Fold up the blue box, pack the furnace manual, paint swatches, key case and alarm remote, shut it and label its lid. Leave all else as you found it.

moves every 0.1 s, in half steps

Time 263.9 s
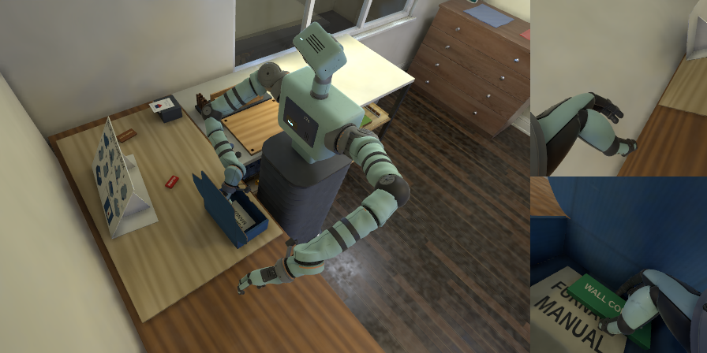C552 R483800430518596479424500435031t513508604i513566605m505538553e463736520 L512723327473596489592529527040t513487605i518434605m504435605e602665376

Rm500500505
Rm500500505
R501480502t499501500m500499504
R501446504m500499504
R506424507e477464500
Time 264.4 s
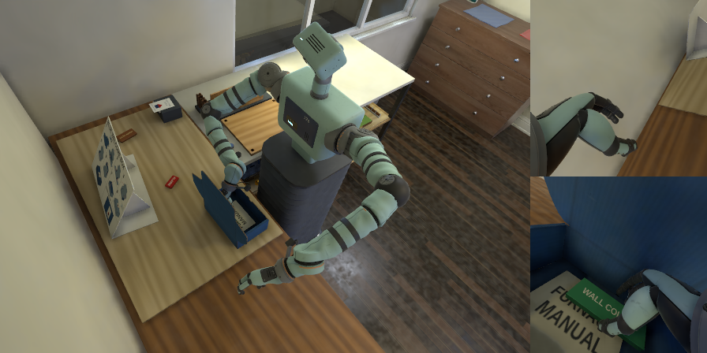C552 R483795430518596478424499436033t513508604i513570605m505536561e461734520 L512723327473596489592529527040t513487605i518434605m504435605e602665376

R512420511i500501500e477460498
R516422514e482464501
R519422517e484466501
R517440516
R509472510
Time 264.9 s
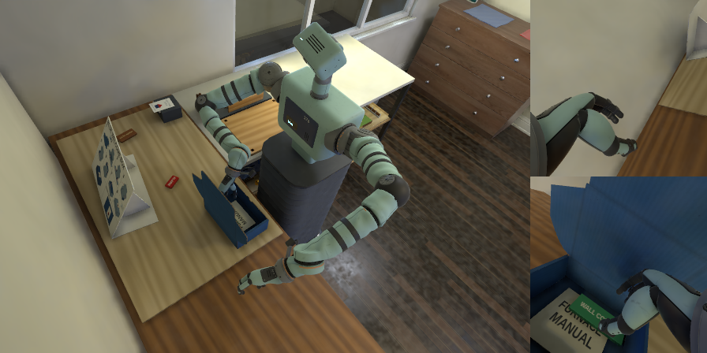C552 R487776433517596478424499436032t513508604i513570605m505536562e456725521 L512723327473596489592529527040t513487605i518434605m504435605e602665376

hold
hold
hold
hold
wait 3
R474502547500518500500t500495500i499505500
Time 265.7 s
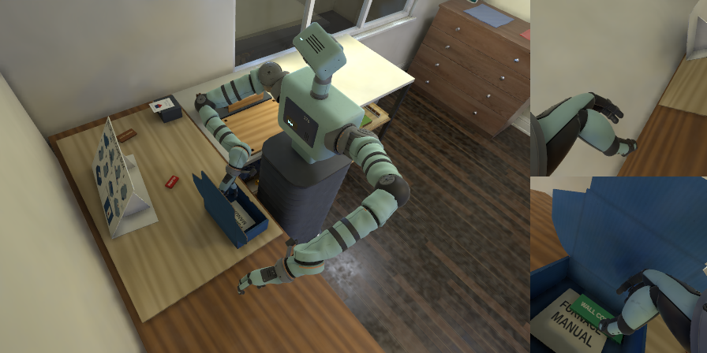C552 R487775435517596478422500437033t513508604i513571605m505536562e456724520 L512723327473596489592529527040t513487605i518434605m504435605e602665376

R446506594498534501500t500489500i499511500
R434506610496538501500t500489500i500511500e492496604
R429506610498540501500e497484599
R425506600498538501500e500478594
R418508592498536501500e503470591
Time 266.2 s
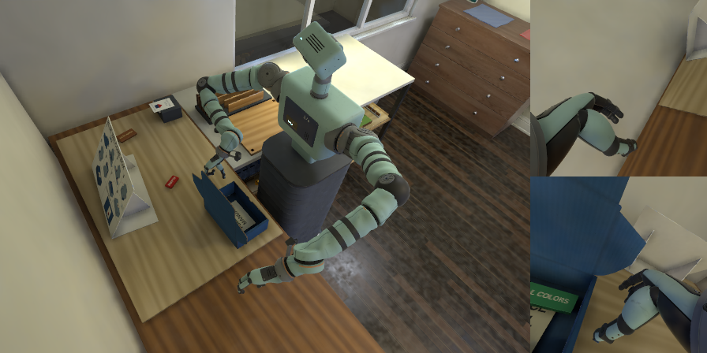C552 R467777463508595471405498468050t513496604i513583605m505536562e454722547 L512723327473596489592529527040t513487605i518434605m504435605e602665376

R410506586500534500500e506464581 L502498499
R407504583500532500500e510460572
R406506581498532501500e512460563
R405504581498532501500
R405504581500532500500
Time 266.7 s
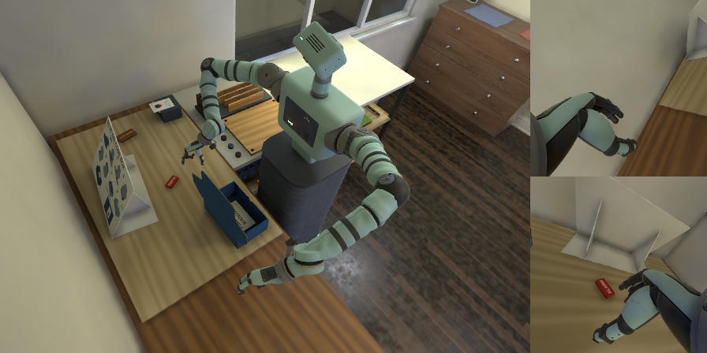C552 R440779485499595469400499499050t513496604i513583605m505536562e457711567 L512723327473596489592529527040t513487605i518434605m504435605e602665376

R406504579500530500500
R406504579499530502500
R406504579499532502500e508476523
R405502577498532501500e503478512
R405502575498530501500e502486506
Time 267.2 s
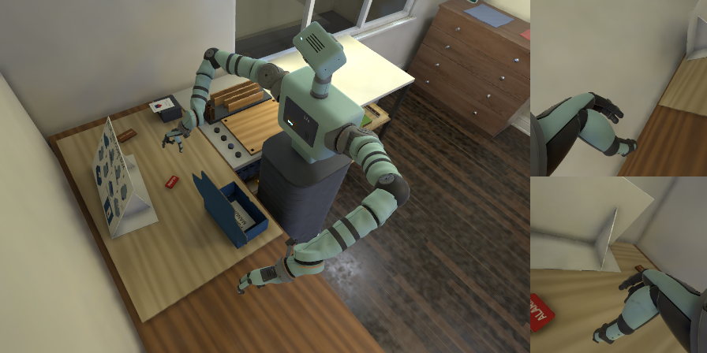C552 R415781504491595469403499525050t513496604i513583605m505536562e460704575 L512723327473596489592529527040t513487605i518434605m504435605e602665376

R402502572501528502500
R398502566501526502500
R397502561498526501500
R396502559498524501500
R394502557501524502500
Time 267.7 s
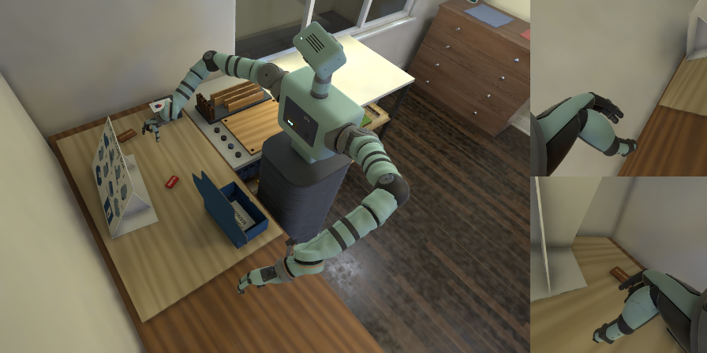C552 R386782523484594470413501549050t513496604i513583605m505536562e459705572 L512723327473596489592529527040t513487605i518434605m504435605e602665376

R393502555501524502500
R395502555501524502500
R402502551501522502500
R440500532501514502500
R482498509
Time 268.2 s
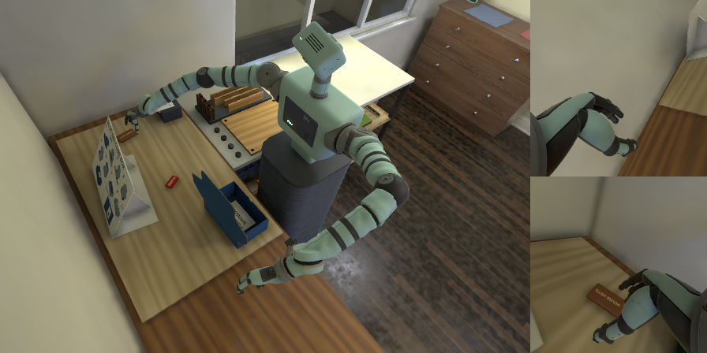C552 R360784536479594473424501565050t513496604i513583605m505536562e454715554 L511723327473596489592529527040t513487605i518434605m504435605e602665376

R500496500501502504500
hold
hold
hold
hold
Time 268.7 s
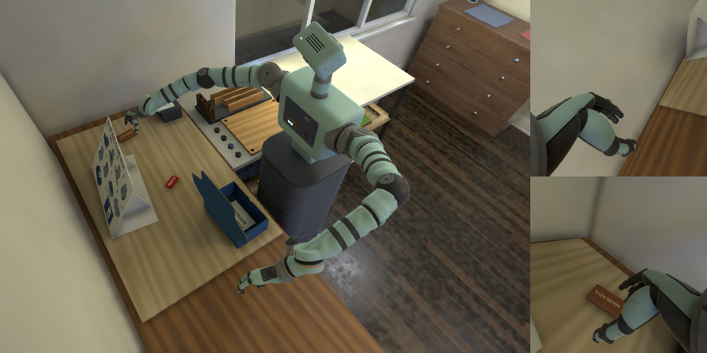C552 R359784536477594474424500565050t513496604i513583605m505536562e454715554 L512723327473596489592529527040t513487605i518434605m504435605e602665376

R503496497
R505496496
hold
hold
hold
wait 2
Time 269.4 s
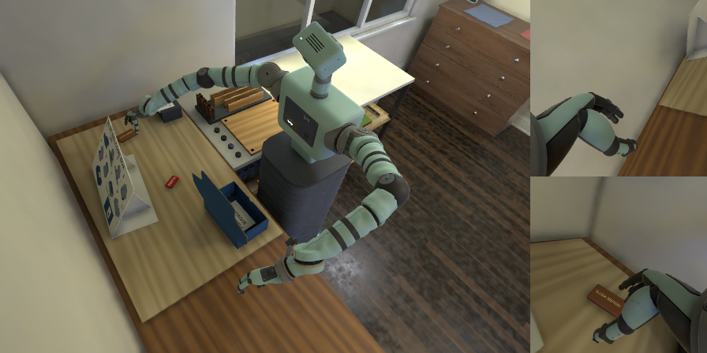C552 R360784536477594474424500565050t513496604i513583605m505536562e454715554 L512723327473596489592529527040t513487605i518434605m504435605e602665376

R502494499e496496499 L502502501e498508499
Re495496504 L502510501e498514499
Re496504509 L502516501e499520496
R502494501e498506513 L502518501e501526496
Re496508516 L502524501e500532494
